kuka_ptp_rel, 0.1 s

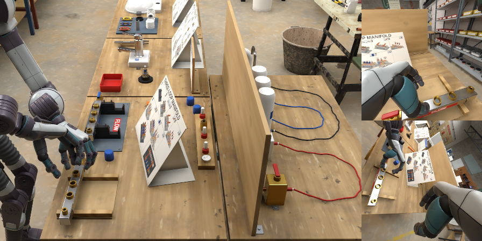R joints 65 110 -64 119 109 -33 -62, 488 -589 335, 37 -30 -88, 58 82 -4, 52, tips 21 22 153, 30 94 155, 6 94 155. L joints 34 0 -66 112 -9 -83 78, 450 -329 119, 3 -47 -88, -100 -1 -3, 51, tips 22 -22 153, 30 -93 155, 5 -94 154. Torso joints 544. Base. Camera 813 -1602 1185, 2 83 -56, 100 -2 1

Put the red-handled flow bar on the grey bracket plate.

R: PTP_REL {A1 0.01, A2 -0.01, A3 -0.04, A4 -0.04, A5 0.05, A6 0.00, A7 -0.07}
L: PTP_REL {A1 -0.36, A2 -0.47, A3 -0.26, A4 -0.80, A5 -0.11, A6 0.42, A7 0.18}
L: GRIP(50.7)
